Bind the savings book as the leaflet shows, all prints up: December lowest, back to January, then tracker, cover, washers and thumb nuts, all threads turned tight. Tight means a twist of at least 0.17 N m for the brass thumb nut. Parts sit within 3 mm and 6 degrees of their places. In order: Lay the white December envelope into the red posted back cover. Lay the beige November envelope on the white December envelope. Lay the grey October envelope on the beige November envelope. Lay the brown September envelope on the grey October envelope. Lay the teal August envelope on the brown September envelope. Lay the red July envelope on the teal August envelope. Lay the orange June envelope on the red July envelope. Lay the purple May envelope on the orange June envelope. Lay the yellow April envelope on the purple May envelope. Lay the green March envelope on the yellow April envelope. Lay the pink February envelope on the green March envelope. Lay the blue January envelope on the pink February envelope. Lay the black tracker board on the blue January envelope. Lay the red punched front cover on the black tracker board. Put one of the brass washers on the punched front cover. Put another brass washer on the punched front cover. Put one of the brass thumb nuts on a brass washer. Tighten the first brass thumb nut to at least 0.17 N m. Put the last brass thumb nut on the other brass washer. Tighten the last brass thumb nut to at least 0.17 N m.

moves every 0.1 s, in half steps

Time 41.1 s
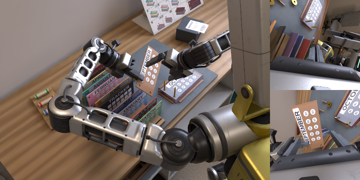C550 R511688427439571534575566496103e610642439 L498689420572569496564431466003e447644351

R461532518502498502500 L509500502
R476524513
R491512506
hold
hold
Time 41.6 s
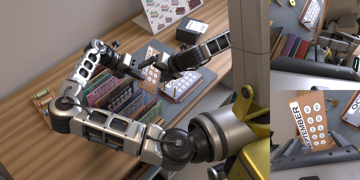C550 R505692429438571534574567498103e606646439 L499689421574567497562429466003e447645351

R500502502500500500460
R498502502500500500460
R498502502500500500460
R498502500500500500490
R500502500500500500490
R500502500500502500490
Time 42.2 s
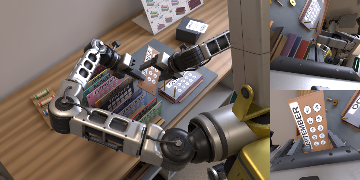C550 R505693429437570534574567498085e606646439 L499690421574567497563430467003e447645351

hold
hold
R500500502500500500500
hold
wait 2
L500500500500500500512
